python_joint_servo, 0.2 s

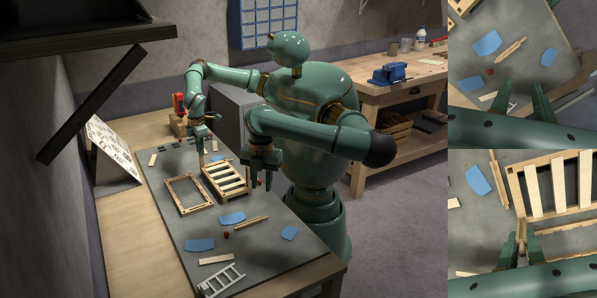R joints 124 29 -106 103 -104 96 -139, 499 -111 128, -1 -1 -100, 0 100 -1, 15. L joints 131 64 -100 114 -116 122 -132, 459 309 200, 0 0 -100, -64 77 0, 32. Torso joints 213. Base. Camera 852 991 763, -33 -81 -48, -91 41 -7
right.servo_j([2.160, 0.507, -1.859, 1.805, -1.807, 1.683, -2.418])
right.gripper.move(0.015)
left.servo_j([2.282, 1.112, -1.745, 1.985, -2.017, 2.124, -2.310])
left.gripper.move(0.032)
torso.move(0.213)
base.move(0.000, 0.000, 0.000)

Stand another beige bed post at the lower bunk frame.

right.servo_j([2.161, 0.506, -1.859, 1.802, -1.805, 1.685, -2.420])
right.gripper.move(0.030)
left.servo_j([2.282, 1.110, -1.744, 1.984, -2.016, 2.125, -2.308])
left.gripper.move(0.023)
